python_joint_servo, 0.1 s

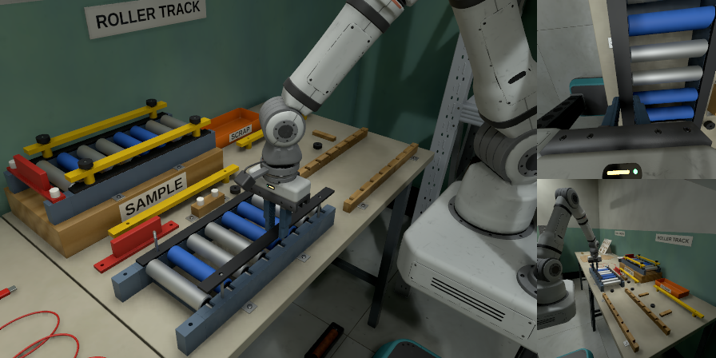R joints -50 25 119 0 36 -43, 354 346 114, 0 0 -100, 100 5 0, 23. Torso joints 539. Base. Camera -51 850 622, 55 -65 -52, -75 -66 2
arm.servo_j([-0.864, 0.444, 2.071, 0.004, 0.624, -0.755])
arm.gripper.move(0.023)
torso.move(0.539)
base.move(0.000, 0.000, 0.000)

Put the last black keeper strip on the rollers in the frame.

arm.servo_j([-0.864, 0.477, 2.078, 0.005, 0.584, -0.756])
arm.gripper.move(0.014)
base.move(0.000, 0.000, 0.001)
